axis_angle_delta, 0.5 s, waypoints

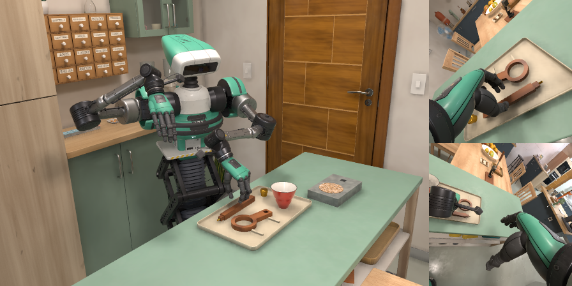R 464 -245 296, 0 0 -100, 100 0 0, 96, tips 15 -12 123, 21 106 124, 4 106 125, -13 107 122, -28 104 102. L 584 -46 62, 0 0 -100, -90 -44 0, 30, tips 15 -24 125, 24 -70 125, 6 -69 125, -10 -40 66, -21 -39 60. Base. Camera 1690 -598 674, -87 37 -31, 40 91 -3

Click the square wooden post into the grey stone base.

right position: 0.0 0.0 0.0
left position: -0.1 0.0 -4.2; rotation: 0.14 0.97 -0.18 0.1; gripper: 3.0; thumb: 0.0 0.0 0.0; index: 0.0 0.0 -0.1; middle: 0.0 0.0 0.0; ring: 0.0 0.0 0.1; little: 0.0 0.0 0.0
base: 0.0 0.0 0.0
